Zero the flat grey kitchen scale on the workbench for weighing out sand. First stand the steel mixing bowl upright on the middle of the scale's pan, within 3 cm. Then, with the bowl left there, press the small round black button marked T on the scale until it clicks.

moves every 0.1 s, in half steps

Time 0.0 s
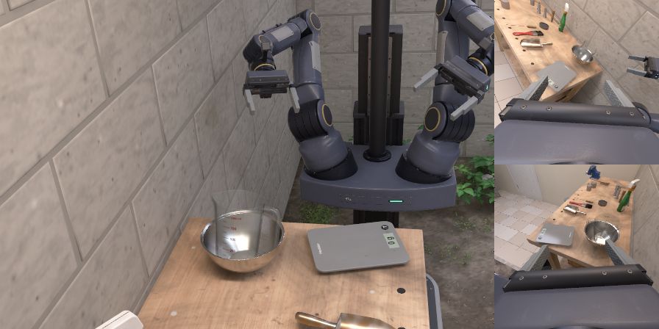C529 R509648592514545412403487478110e540627711 L603641567417539460446466577110e647610668

L500500500500500500496
L490504496497504497500
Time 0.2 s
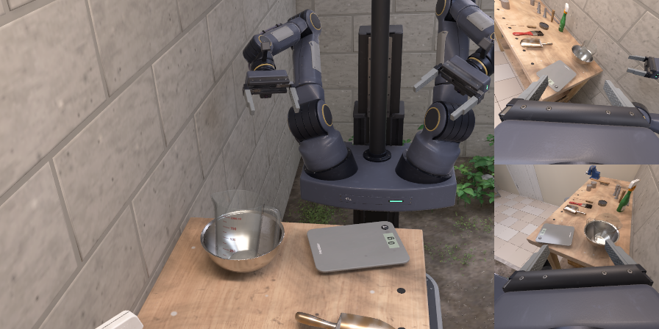C529 R509648592514545412403487478110e540627711 L603641567417539460446467577110e647610668

L471512493492510491491
L454520489486516485500
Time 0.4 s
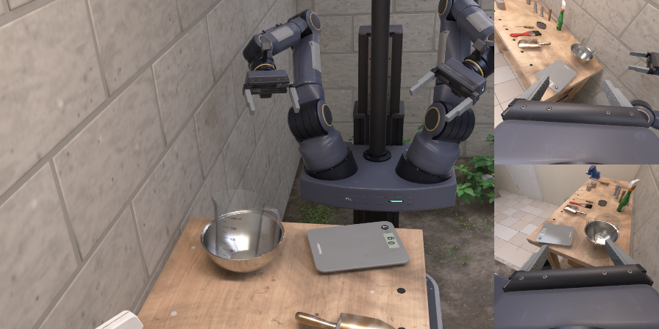C529 R509648592514545412403487478110e540627711 L599642566417542462449472581101e649609666

L442526484482522481490
L438528482482524481500
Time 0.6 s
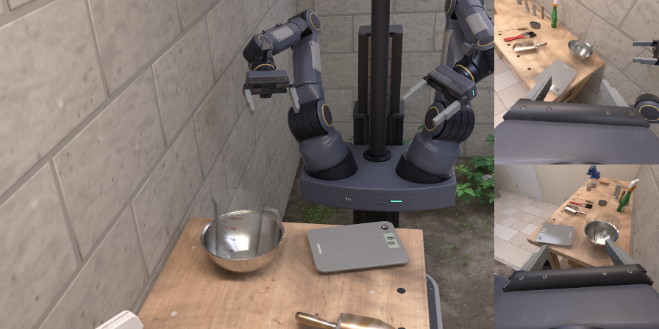C529 R509648592514545412403487478110e540627711 L593645564417545466454481587096e652608662

L437528484482522481494
L437530484480522480500
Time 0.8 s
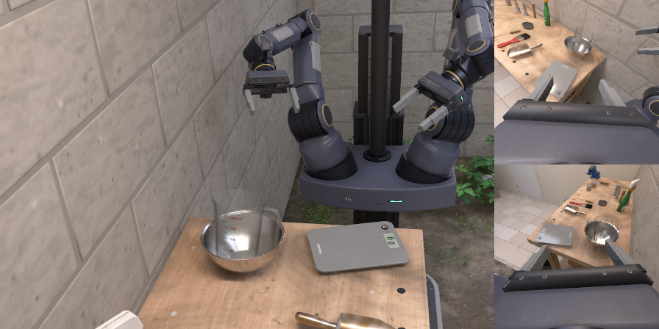C529 R509648592514545412403487478110e540627711 L586648562418549470461490591090e654605655

L438528485480524480495
L438528485482524478500
